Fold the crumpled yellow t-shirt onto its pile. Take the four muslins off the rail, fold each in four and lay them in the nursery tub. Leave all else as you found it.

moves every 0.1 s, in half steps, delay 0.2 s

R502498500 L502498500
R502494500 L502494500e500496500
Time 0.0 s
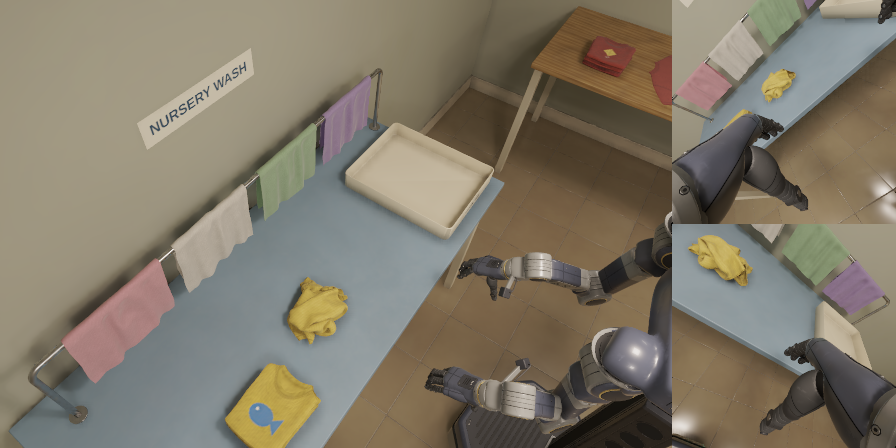C552 R611816439500600500425500566096t515488623i521606624m504606625r487607622l472604602e694809434 L579804354500600500575500434096t515512623i521394624m504394625r487393622l472396602e642812345

R502482498e500482500 L502482500e500482500
R502466498e500468500 L502466498e502468500
R502454500e498458502 L504454499e496460501
R504446501e494456503 L504446501e484458502
R504452501e496458501 L502452500e490460501
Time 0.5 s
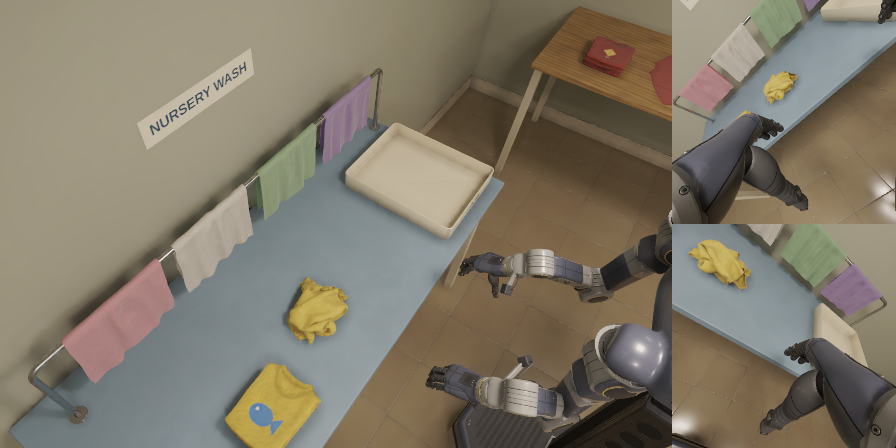C552 R611809439500600500425500566096t515488623i521606624m504606625r487607622l472604602e694803434 L579797354500600500575500434096t515512623i521394624m504394625r487393622l472396602e641806345

R502460500e500460500 L502458498e498460500
R502460500e500460500 L502458498e500460500
R502458498e500458500 L502458500e500460500
R502462498e502460500 L502462500e506460499
R502474500e508464497 L502474500e520462499
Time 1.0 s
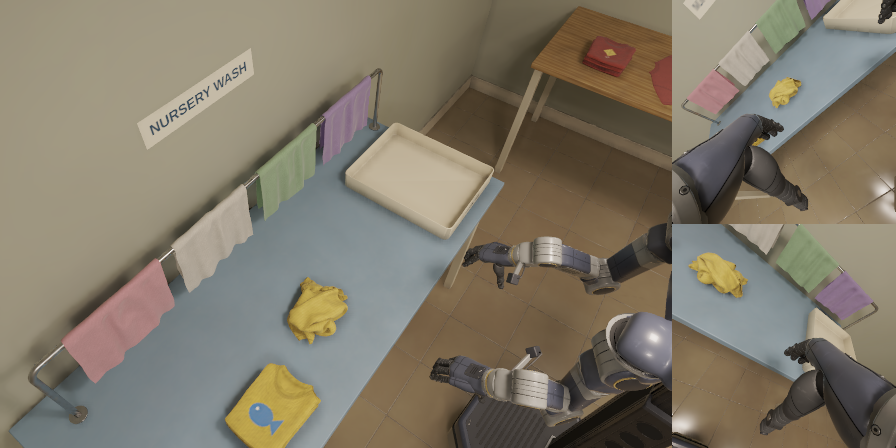C552 R611796439500600500425500566096t515488623i521606624m504606625r487607622l472604602e693791435 L579785354500600500575500434096t515512623i521394624m504394625r487393622l472396602e639794346

hold
hold
hold
hold
hold
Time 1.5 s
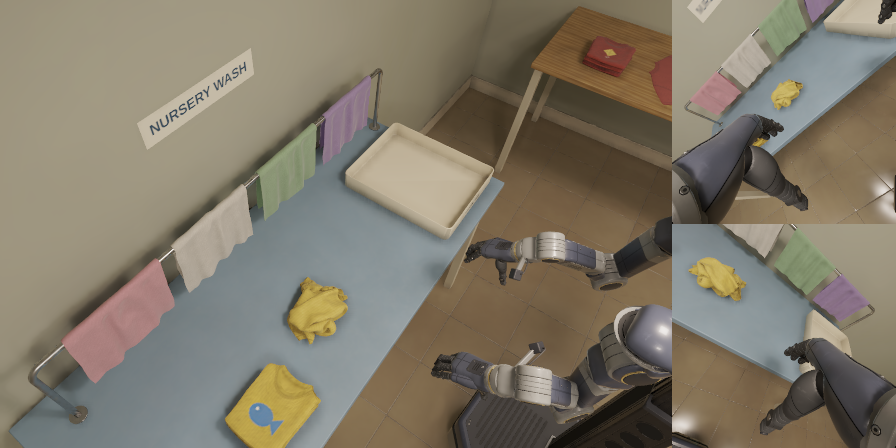C552 R611794439500600500425500566096t515488623i521606624m504606625r487607622l472604602e694787434 L579782355500600500575500434096t515512623i521394624m504394625r487393622l472396602e642790345

B501501500
B505504501
B512510503
R498500500 L498500500 B521518505
B530524506
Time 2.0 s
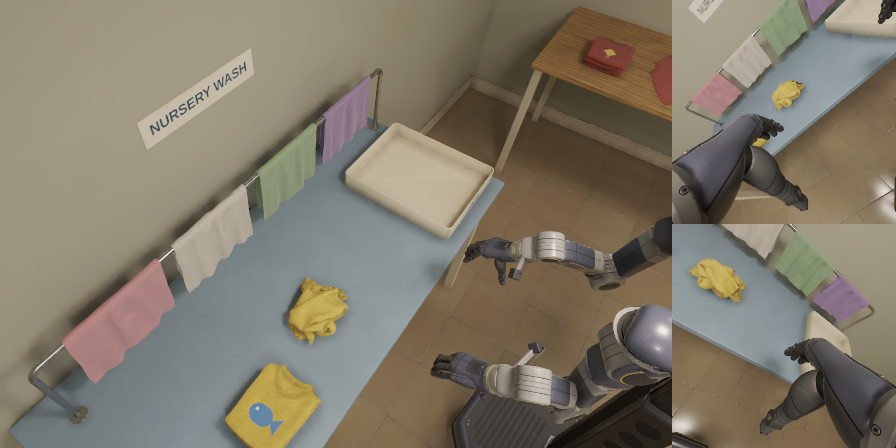C552 R609793439500600500425500566096t515488623i521606624m504606625r487607622l472604602e691786434 L577781354500600500575500434096t515512623i521394624m504394625r487393622l472396602e638790345

B536530508
B541535509
B546538510
B549540511
B549542511
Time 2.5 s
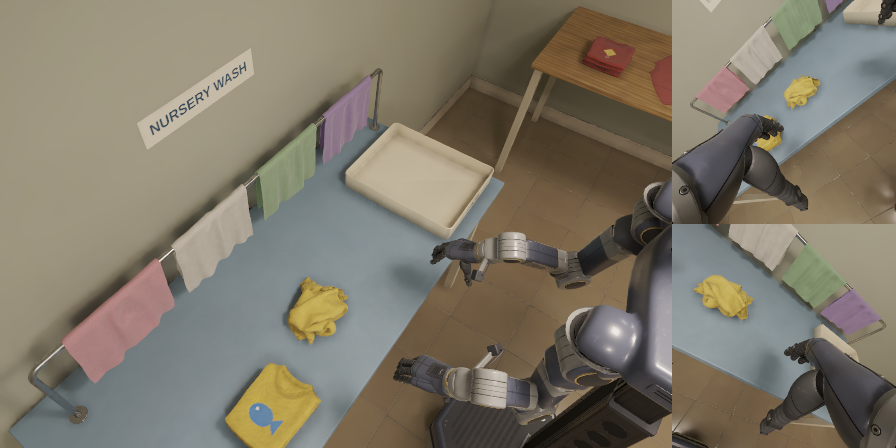C552 R578793437500600500423500564096t515488623i521606624m504606625r487607622l472604602e662786435 L549782351500600500577500436096t515512623i521394624m504394625r487393622l472396602e612790344

B549542511
B548540510
B545537510
B541534509
B535529508
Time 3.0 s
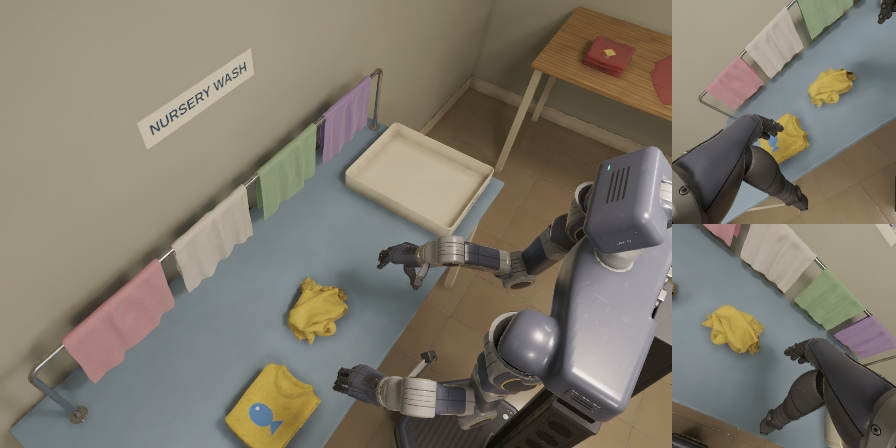C552 R540793432500600500420500560096t515488623i521606624m504606625r487607622l472604602e624786434 L514782346501600500580500440096t515512623i521394624m504394625r487393622l472396602e578790341

B528524506
B521517505
B513511503
hold
hold
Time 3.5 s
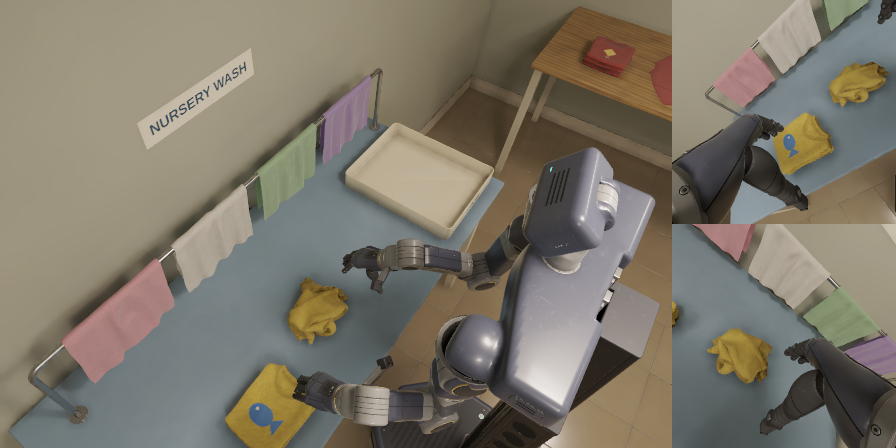C552 R520793429501600500419501558096t515488623i521606624m504606625r487607622l472604602e605787433 L496782342501600500581499441096t515512623i521394624m504394625r487393622l472396602e561790339

B500500500
Lm500502500
Li498500500m500519499r500511501l500502501
Li496500500m500544485r500542494l502524507
Li495500500m501554462r502563467l506554496
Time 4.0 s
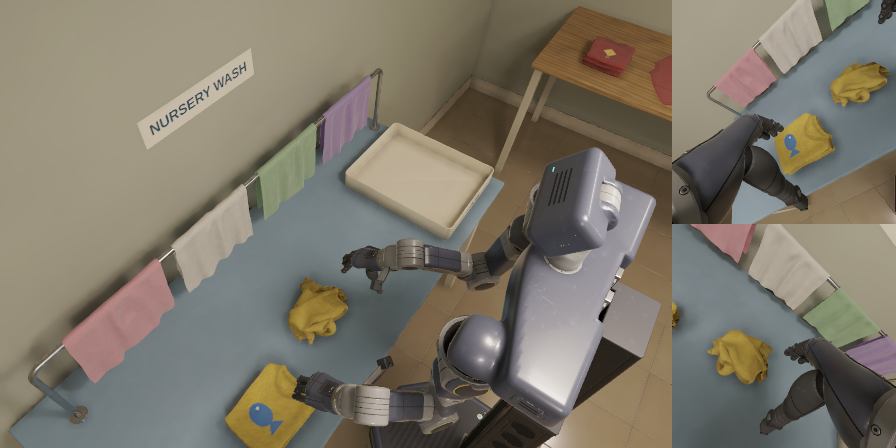C552 R521793429500600500419500558096t515488623i521606624m504606625r487607622l472604602e604786433 L497782342500600500581500442096t515512623i521394624m504400625r487396622l472396603e560790339

Lm502539457r503549448l507560468
Li498500500m502516470l505537455
Lm501504488l501510466
Lm500501494
Lt500499500i500501500m500500496r500499495l500499494
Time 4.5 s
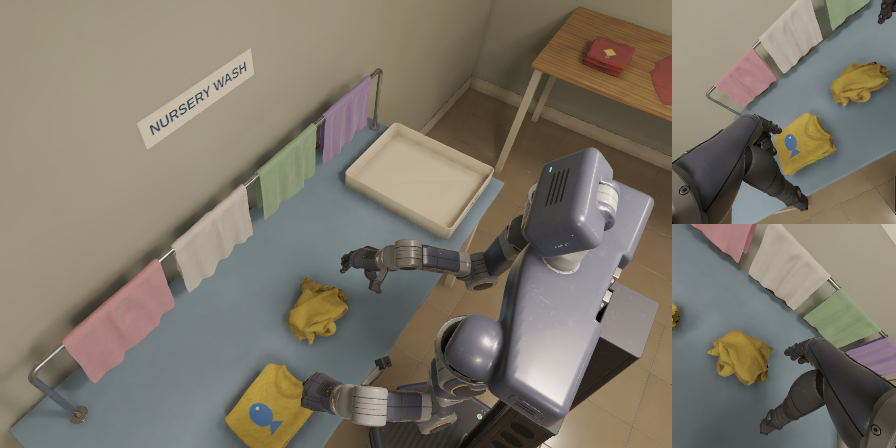C552 R521793429500600500419500558096t515488623i521606624m504606625r487607622l472604602e604786433 L497782342500600500581500442072t515512623i515395624m506456579r490460571l479462566e560790339

R514502518 L505506521t500491501i500509501
R534506543 L511518554t500486501i500512501
R546508559 L516524575t500485501i500515501
R548508563 L517524579t500487500i500513500
R544510561 L515528579t500493501i500508501m500500499
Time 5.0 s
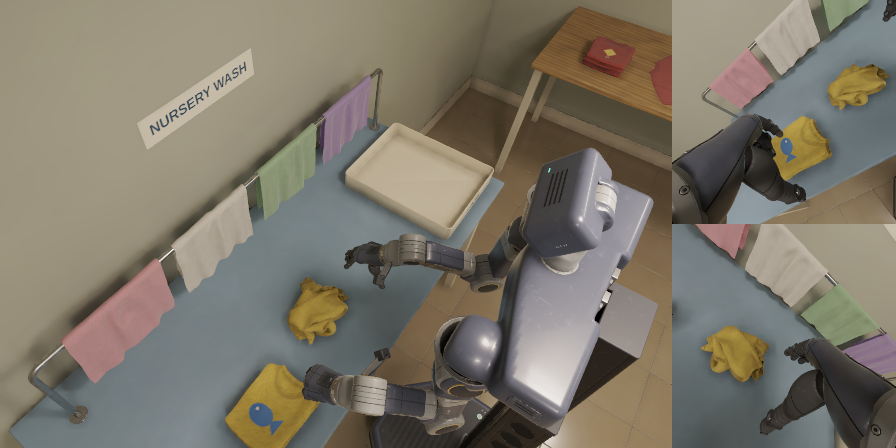C552 R526795437500600500419500558096t515488623i521606624m504606625r487607622l472604602e611788431 L498785352501600500581499441052t515499624i515408625m506456575r490459566l479461560e569789338

R539510556 L514530577t501477498i501522498m500500497r500500498l500499498
R537510554 L512532574t500493500i500507500m500500499r500500499l500499500
R537510554 L512532574t501478496i501519496m500500498r500500498l500499498
R535510551 L514532575t499509500i499489500m500500502r500500501l501500501
R534512549 L516534575i499488501
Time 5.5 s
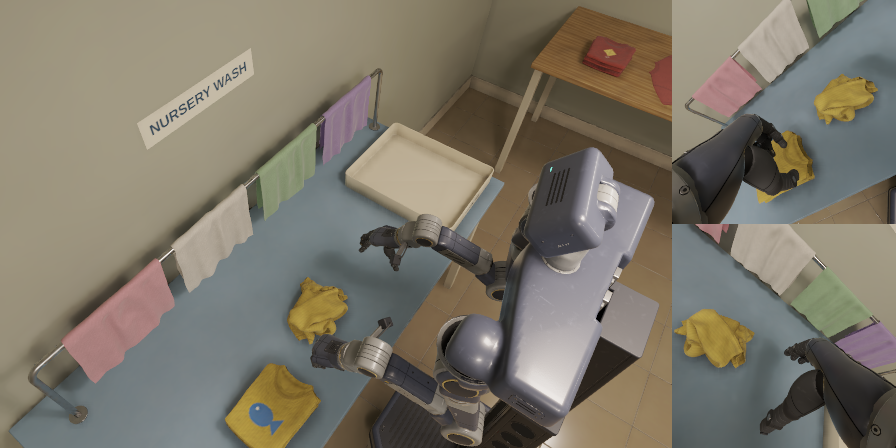C552 R537798453500600500419500558096t515488623i521606624m504606625r487607622l472604602e622790426 L501794374501600500581499442021t516478624i516429625m506456573r490459565l478460559e577788331

R532512547 L514534573
R530510545 L512534572
R526510542 L512536572
R525510540 L514538571
R525512538 L515538569
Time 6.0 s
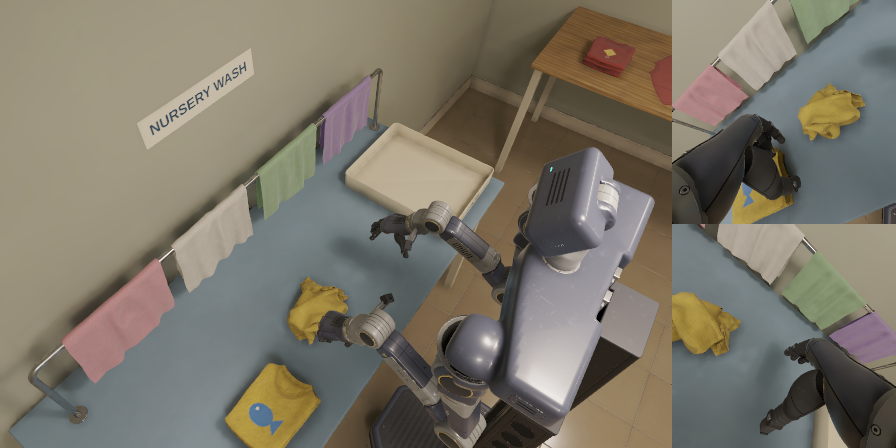C552 R545801466500600500419500558096t515488623i521606624m504606625r487607622l472604602e626790422 L505804394501600499581499442037t515489624i515417626m506456574r490459566l479461560e573788329

R523512540 L515538569
R521512539 L513540568
R519512537 L513542568
R515512534 L513544568
R513512534 L513544568
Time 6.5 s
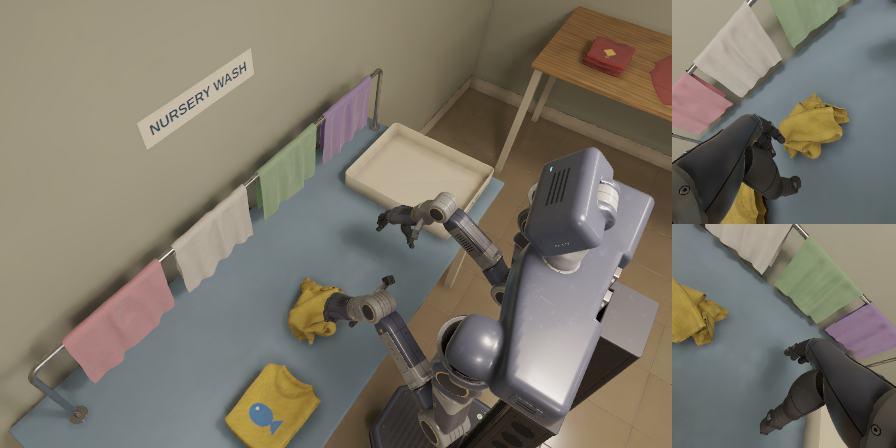C552 R551804478500600500419500558096t515488623i521606624m504606625r487607622l472604602e625790421 L508816414500600499581499442037t515489624i515417626m506456574r490459566l479461560e564789333

R513512534 L515544567
R510514530 L513546564
R507508521 L510534546
R505502509 L505512519
hold
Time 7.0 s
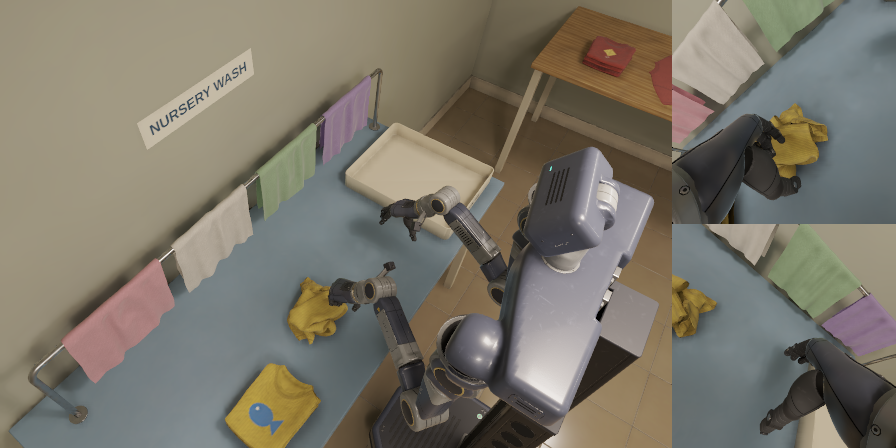C552 R553808486500600500419500558096t515488623i521606624m504606625r487607622l472604602e624790422 L511828432500600499581499442037t515489624i515417626m506456575r490459566l479461560e554789341

L501498496
R501498496
hold
hold
R501498496
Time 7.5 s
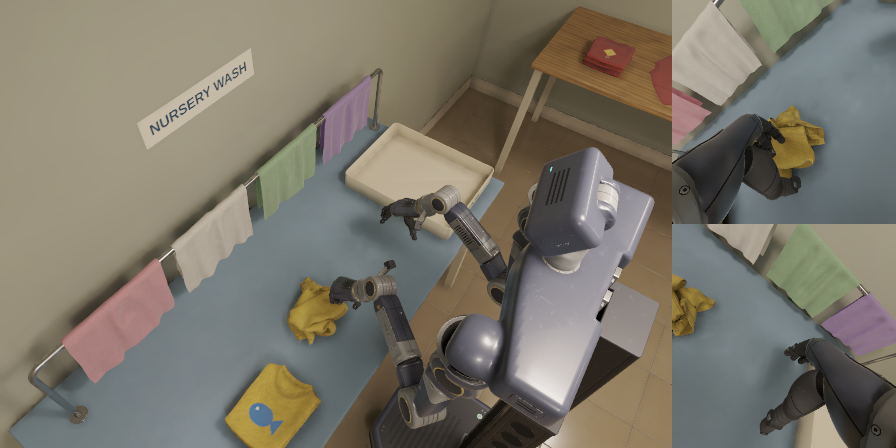C552 R553808487500600500419500558096t515488623i521606624m504606625r487607622l472604602e624790422 L511828432500600500581500442037t515489624i515417626m506456574r490459566l479461560e554789341

R501498496
L503498496
hold
hold
hold
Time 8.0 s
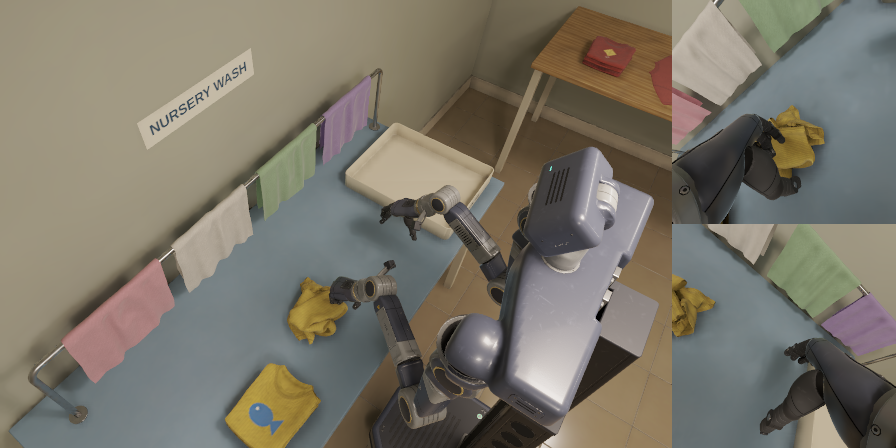C552 R553808486500600500419500558096t515488623i521606624m504606625r487607622l472604602e624790422 L511828432500600500581500442037t515489624i515417626m506456574r490459566l479461560e554789341

Ri499500500m500491500r500498500
Ri497500500m500470494r500475500l501490505
Ri495500500m501448474r501445484l504460505
Ri495500500m502451454r502442458l507438483
Rm502472458r502464448l506450456
Rr501489464l503478457
Rr501499485l500499478
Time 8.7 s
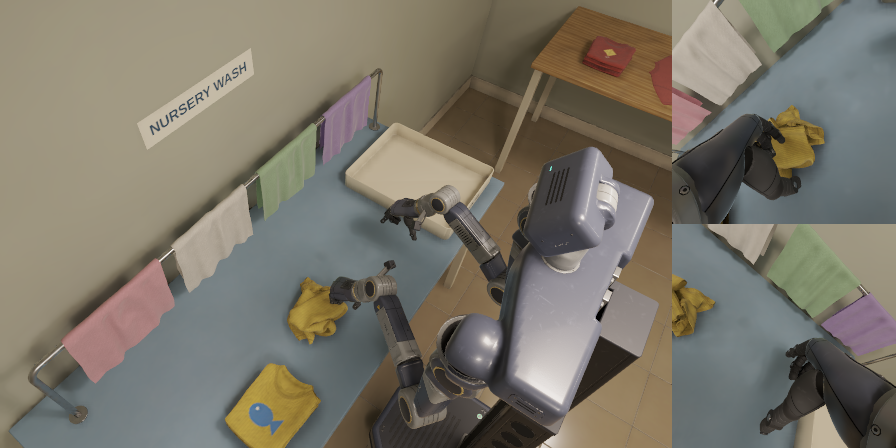C552 R553808486500600500419500558073t515488623i516605624m505547588r489544591l478548597e624790422 L511828432500600500581500442037t515489624i515417626m506456575r490459566l479461560e554789341

Rl500500494
Rt500501500i500498501l500501496
R495504491501492506500t500509502i500485502 L496488485
R487514480504480513500t500514501i500483501 L486472468
R480520473506474515500t500514501i500487500 L482464457
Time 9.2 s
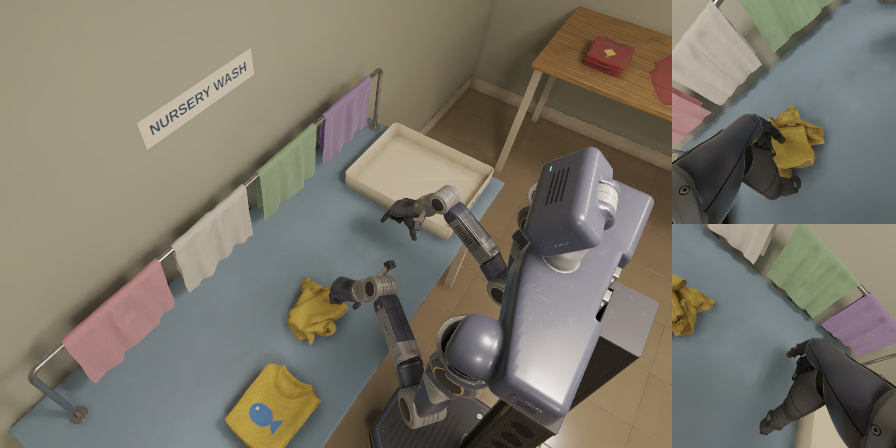C552 R553808486499600500418500558070t515489623i515604624m506544575r490540567l478539561e624790422 L511828432500600500581500441037t515489624i515417626m506456575r490459566l479461560e555789341

R478522471506474517500t500511500i500490500 L480464453
R476522470506474517500t500511500i500487500 L480466453
R476522472506472517500t500512500i500488500 L480466455
R476522472505472519500t500511500i500495500 L478466455
R476522472505474519500t500509500i500496500 L478468455
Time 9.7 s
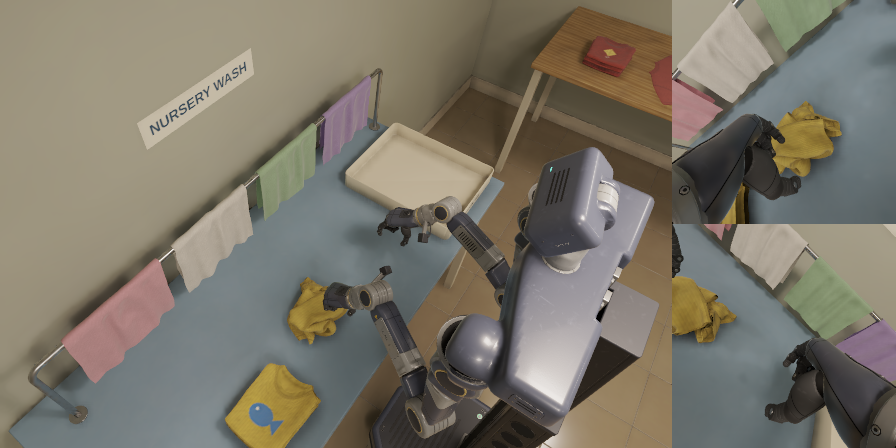C552 R546814479485599503408485536037t515509625i515579625m506544575r490540567l478539560e629789415 L506818420500600500581500441037t515489624i515417626m506456575r490459566l479461560e560790336

R474524470506474517500t500508499i501487498m500500498r500500498l501500499 L478470455
R472524470506472517500t500501500i500498500m500500499r500500499 L478472455
R472524470504472517500t501508499i501492499 L478474455
R472524472504474517500t500499500i500505501m500500501r500500501 L478476455
R470526472501474518500l500500501 L478478457
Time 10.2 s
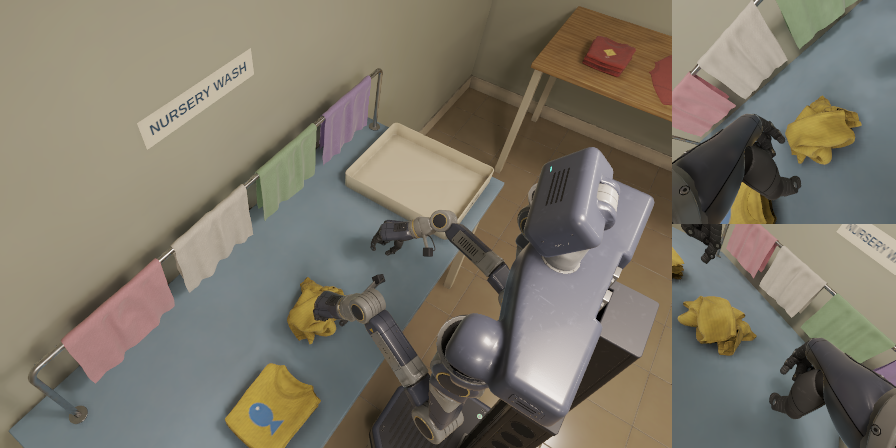C552 R538821471468595502406468510021t515521624i515569625m506543573r490540565l479539559e629789414 L499810408500600500581500441037t515489624i515417626m506456574r490459566l479461560e563790334

R470526470498472518500 L478478457
R468526469496472518500i499502500 L476478454
R466526471496472518500 L476480454
R466526471496474518500 L476480454
R466526469496474518500 L474480454
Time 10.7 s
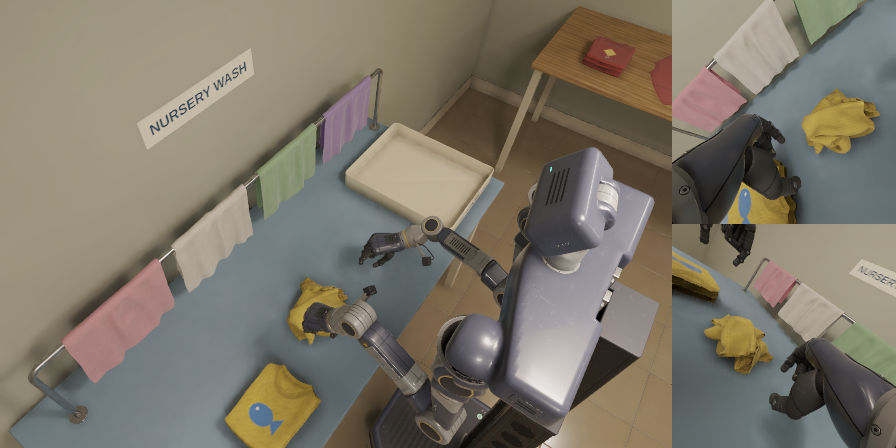C552 R528828463453588490413452486023t515520624i515573626m506543574r490540566l479539560e625790420 L493804395500600500581500441037t515489624i515417626m506456574r490459566l479461560e565790335

R464526469496472516500 L474482454
R462528468496472516500 L476484456
R462530468496474518500 L476486456
R460530468496474518500 L474486456
R471520476496480512500 L481490465
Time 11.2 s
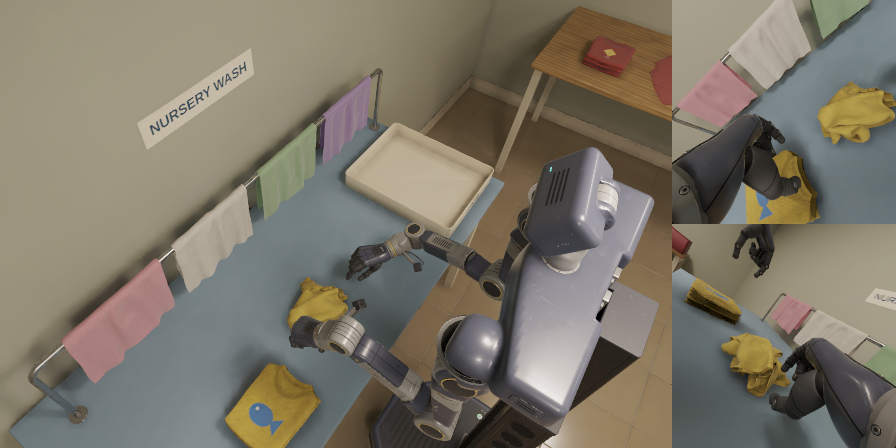C552 R517836454445579473428438468023t515520624i515573625m506543574r490540566l479539560e615789432 L485799383500600500581500441037t515489624i515417626m506456574r490459566l479461560e562790337

hold
hold
L504498499500500502500
hold
R500500500 L502498500
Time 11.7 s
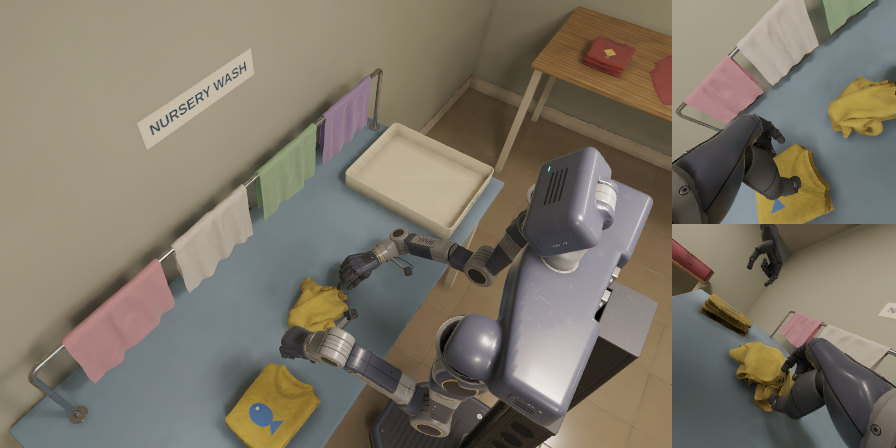C552 R512839450443574465437433461023t515520624i515573625m506543574r490540566l479539560e609787438 L482798377500600500581500441037t515489624i515417626m506456575r490459566l479461560e561790337

hold
hold
L502498500
hold
hold
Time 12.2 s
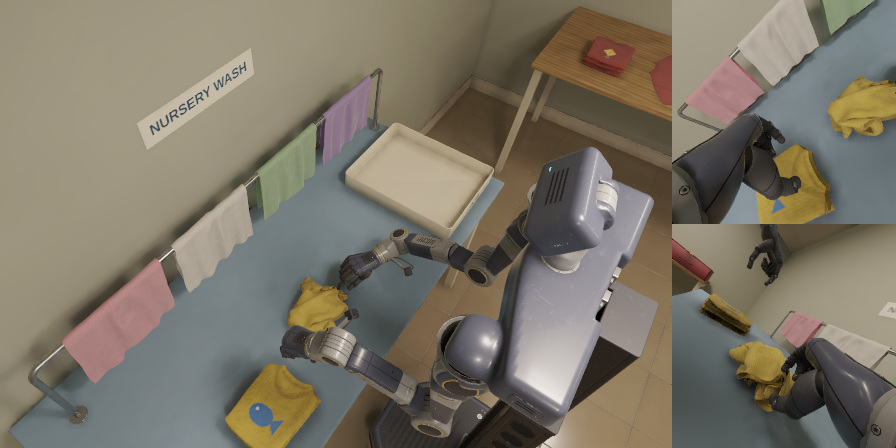C552 R512839450443574465436433462023t515520624i515573625m506543574r490540566l479539560e609787438 L482798378500600500581500441037t515489624i515417626m506456575r490459566l479461560e561790337

L502500500
hold
R507496505500502500500t500496500i500505500 L507502505500498500500t500495500i500505500
R529482526502510498500 L527512524503492505500
R550470545503518494500 L549522543505486509500t500498500i500501500
R559464553503520492500i500501500 L557528552506484513500t501489499i501509499m500500498r500500499l500500499
R559464553503520492500t500499500 L557528556506486513500t501500500i500501500m500501500r500501500l500501500
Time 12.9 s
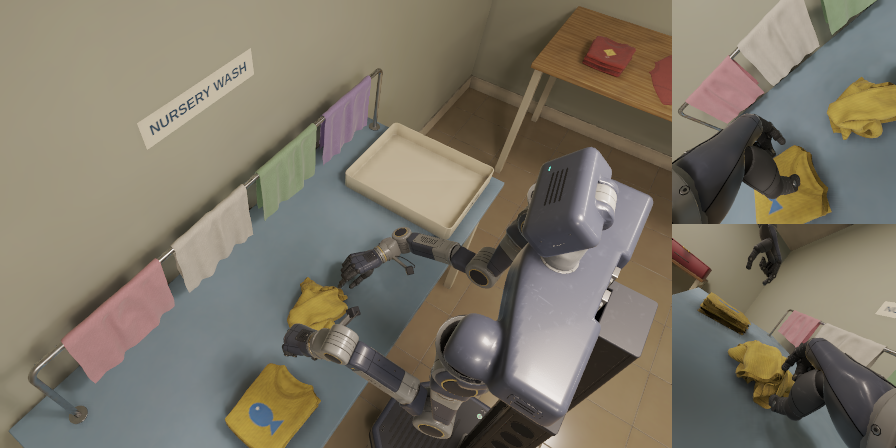C552 R516837454442575469433434464028t515517624i515577626m506543574r490540566l479539560e615788434 L485800382498600501583503445031t515485624i515421626m506456574r490459566l479461560e568789334

R557464552503522492500 L553532558507486511500t501491499i501510499m500500499r500500499l500500499
R553466552503522490500 L547534557507484511500t500504500i500497500m500500501r500500501l500500501
R553466552503522490500 L546536559506484513500
R555464552503522490500 L548536561506482515500t499505501
R559462553501522490500 L551538570506480517500
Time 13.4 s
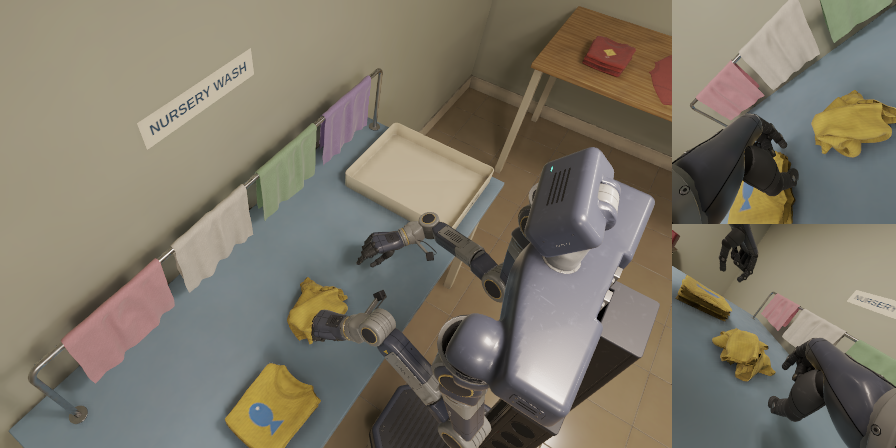C552 R532827470444581483422441478029t515516624i515578626m506543574r490540566l479539560e622790424 L499809398486599505590515458024t516480624i516426625m506456574r490460566l479461559e577787326

R561460555499524490500 L554540578505478519500
R561460555499524490500 L551542582505476519500
R561462555501524490500 L547544581505476519500
R557462552501524490500 L542544576505476519500
R554462548499524490500 L533544567505476519500
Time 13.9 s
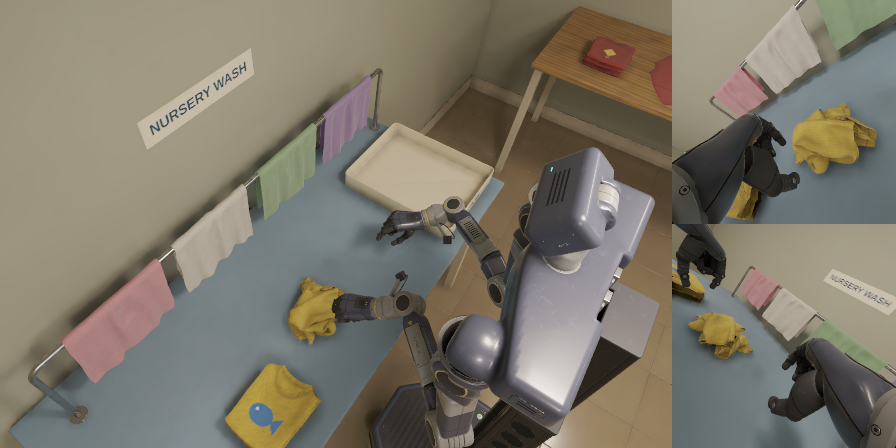C552 R549817486449586496414449496029t515516624i515578626m506543574r490540566l479539560e623790421 L513820419468595505592532477029t515484625i515423625m506456574r490460566l479461560e560790334

R549466541499526490500 L523546554505478519500
R544470534501524490500 L513546538506480517500
R538474530501516492500 L499544520503486510500
R531478524499510494500 L487544508
R527480522499510496500 L479546503
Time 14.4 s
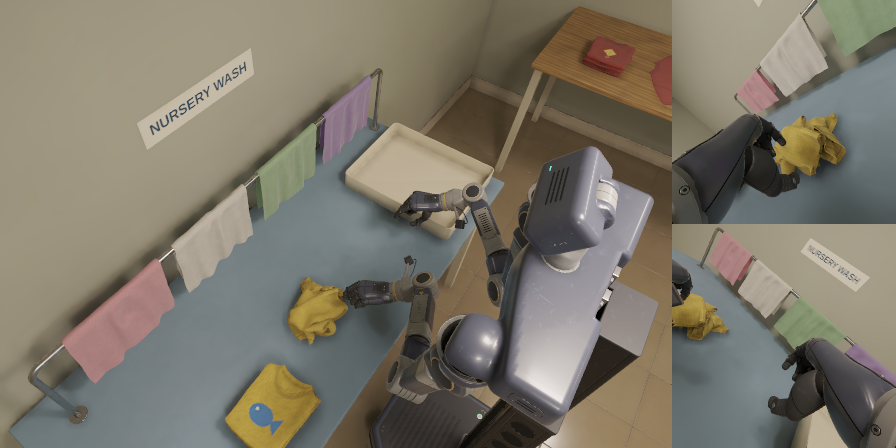C552 R563808499458590507411457516029t515516624i515578626m506543574r490540566l479539560e622790422 L518833435450587501586550498029t515484625i515423625m506456574r490460566l479461560e548785360

R524482517501508496500 L476546501
R520484515501508496500 L469546494
R517488510499506496500 L467542489
R510494503 L479524491
R502496498500502500500 Lt500501500
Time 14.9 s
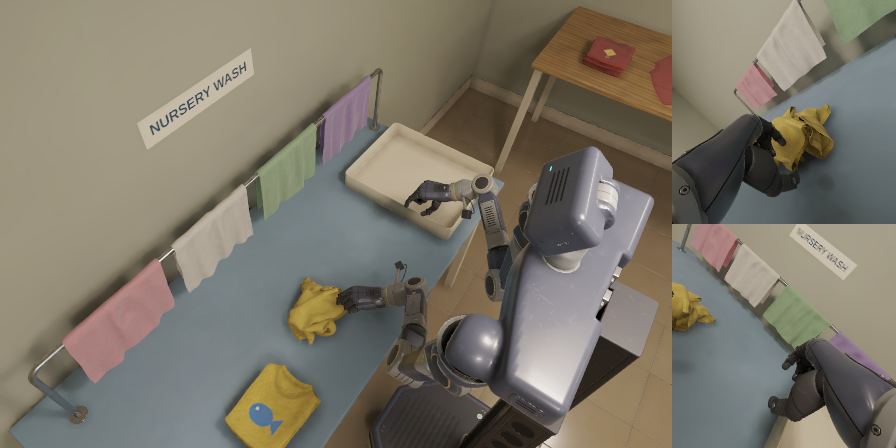C552 R570804505463592510411461524029t515516624i515578626m506543574r490540566l479539560e621790425 L511846435450586500586550499029t515484625i515423625m506456574r490460566l479461560e547783364

R498498498
Lt500503500
Lt500504500
Lt500504500
Lt500497500i500504500
